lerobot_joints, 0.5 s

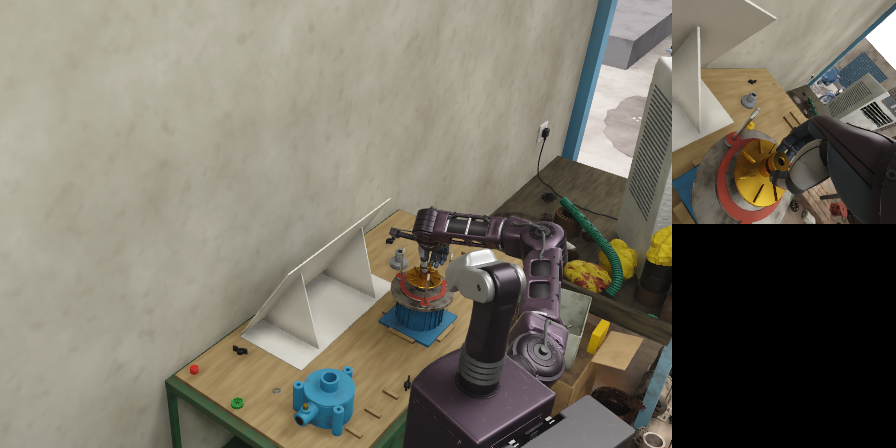R joints 108 56 -119 85 64 -76 92, 563 -397 189, 0 1 -100, 54 -84 -1, 19, tips 10 24 104, 18 56 105, 3 55 105, -11 51 102, -23 54 92. Torso joints 742. Base. Camera -449 673 1238, 66 -51 -54, -59 -81 5
{"j1.pos": 108.1, "j2.pos": 56.1, "j3.pos": -119.0, "j4.pos": 85.1, "j5.pos": 63.8, "j6.pos": -75.6, "j7.pos": 91.9, "grip.pos": 23, "thumb_x.pos": 10.3, "thumb_y.pos": 24.0, "thumb_z.pos": 104.1, "index_x.pos": 17.6, "index_y.pos": 56.2, "index_z.pos": 105.2, "middle_x.pos": 3.0, "middle_y.pos": 54.5, "middle_z.pos": 104.6, "ring_x.pos": -10.6, "ring_y.pos": 51.5, "ring_z.pos": 102.3, "little_x.pos": -23.5, "little_y.pos": 53.6, "little_z.pos": 92.2, "t1.pos": 742.2, "forward.pos": 0.0, "left.pos": 0.0, "turn_left.pos": 0.0}

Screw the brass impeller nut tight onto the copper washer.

{"j1.pos": 111.1, "j2.pos": 66.3, "j3.pos": -120.7, "j4.pos": 85.8, "j5.pos": 77.9, "j6.pos": -48.0, "j7.pos": 36.4, "grip.pos": 31, "thumb_x.pos": 10.8, "thumb_y.pos": 21.3, "thumb_z.pos": 104.2, "index_x.pos": 17.6, "index_y.pos": 58.5, "index_z.pos": 105.3, "middle_x.pos": 2.8, "middle_y.pos": 58.2, "middle_z.pos": 105.0, "ring_x.pos": -10.6, "ring_y.pos": 55.5, "ring_z.pos": 102.3, "little_x.pos": -23.5, "little_y.pos": 57.6, "little_z.pos": 92.2, "t1.pos": 742.4, "forward.pos": 0.0, "left.pos": 0.0, "turn_left.pos": 0.0}
